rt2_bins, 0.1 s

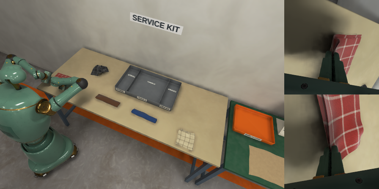R 491 -122 29, 56 -1 -83, 83 0 56, 3. L 499 79 30, 57 1 -82, 82 0 57, 3. Base. Camera -287 -1095 1287, 60 17 -78, 35 -93 7

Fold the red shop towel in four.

0 126 128 127 128 127 128 255 126 128 126 128 128 128 253 128 128 128
